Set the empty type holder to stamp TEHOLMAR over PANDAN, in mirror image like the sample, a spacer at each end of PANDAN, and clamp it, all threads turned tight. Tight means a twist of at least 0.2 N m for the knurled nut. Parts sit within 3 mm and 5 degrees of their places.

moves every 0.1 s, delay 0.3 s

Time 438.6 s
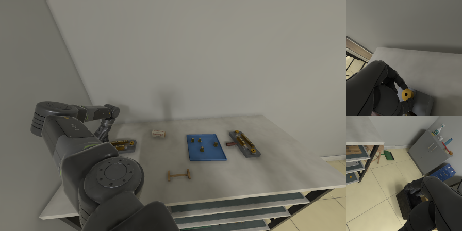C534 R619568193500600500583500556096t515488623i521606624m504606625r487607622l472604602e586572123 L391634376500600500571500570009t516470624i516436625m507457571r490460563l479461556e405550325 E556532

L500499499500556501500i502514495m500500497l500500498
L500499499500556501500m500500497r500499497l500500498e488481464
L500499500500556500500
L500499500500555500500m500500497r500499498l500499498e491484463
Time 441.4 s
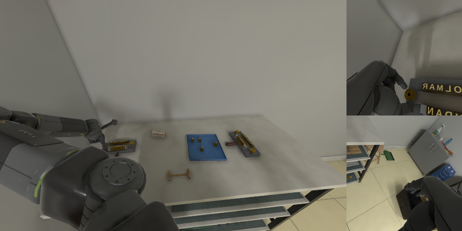C534 R619568193501600500583499556096t515488623i521606624m504606625r487607622l472604602e586572123 L391633376501600501582500442016t516475624i515433625m507455565r490458558l478459552e396536301 E556532

L501500500499436500500m499500502l500500502
L502500501499436500500m499500502e516524538
L502499501500437500500r500500502
L502499501500438500500m500500502l500500502e516523529
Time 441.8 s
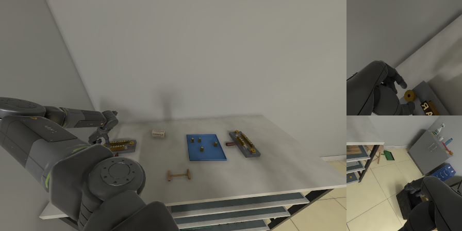C534 R619568193500600500583500556096t515488623i521606624m504606625r487607622l472604602e586572123 L391633376500600501597500523017t516476624i515431625m507456570r490460564l479460556e400544316 E556532

L502500500500444500500m500500502r500500501
L502501501500453500500
L501502500500466500500i499500500l501500501
L501503500500477500500m500500501
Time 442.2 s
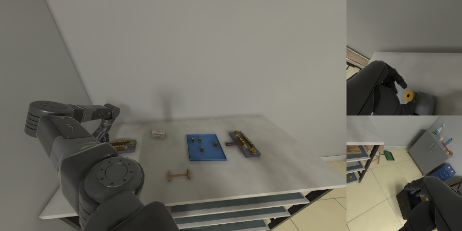C534 R619568193500600500583500556096t515488623i521606624m504606625r487607622l472604602e586572123 L391633376500600501548499588017t516476624i516431625m506456573r490460566l478460558e407553327 E556532

L501502500500488500500
hold
hold
hold
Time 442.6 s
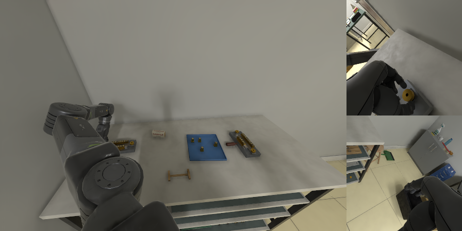C534 R619568193501600500583500556096t515488623i521606624m504606625r487607622l472604602e586572123 L391634376500600500514500599017t516476624i515431625m506456574r490460566l479460559e411556332 E556532

L501498500500500500500t499496500i500503500
hold
L501498500499501500500t500496500i500504500
L501499500499504500500t500496500i500503500
L501499500500513500500i500504500
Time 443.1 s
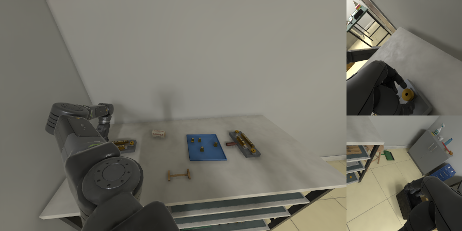C534 R619568193501600500583500556096t515488623i521606624m504606625r487607622l472604602e586572123 L391634376500600500513500599014t515473624i515432625m506456574r490460566l479460559e411556332 E556532

L501499499500523500500t500501500e491495489
L501498499500537500500t500498500i500502500
L501499499500548500500t500491498i501508498m500500498r500500498l500500499
L501499499500554501500t501484495i502513496m500500497r500500497l500500497e484482475
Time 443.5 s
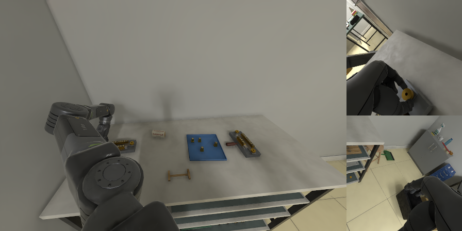C534 R619568193500600500583500556096t515488623i521606624m504606625r487607622l472604602e586572123 L391634376500600500529500596011t515471624i515435625m506456574r490460566l479460559e409555331 E556532

L501498499500555501500t501483494i503515495m500500497
L501498500500555500500t501482494i503515495m500500497r500500497l501500497
L500498499500555500500m500500497r500500497e486479469
L500498499500556500500m500500497l501499498
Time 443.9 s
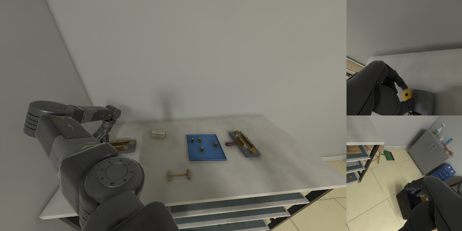C534 R619568193500600500583500556096t515488623i521606624m504606625r487607622l472604602e586572123 L391634376500600500583500555009t516470624i515436625m506456571r490460564l479460557e404549322 E556532

L500498499500556500500m500500497r500500497l500500498e487481462
L500498500500555500500
L500498500500555500500m500500497r500499497l500500498e491485464
L500498500500555500500
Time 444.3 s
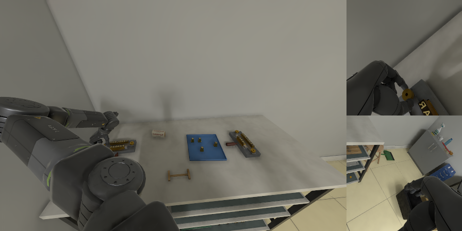C534 R619568193501600500583500556096t515488623i521606624m504606625r487607622l472604602e586572123 L391634376500600500598500482009t516470624i516437625m506456568r490460561l479460554e399540310 E556532

L500498500500554499500m500500497r500499498l500499498
L500498500500552499500
L499498500501550499500
L499498500501543500500m500499499r499499499l500499499
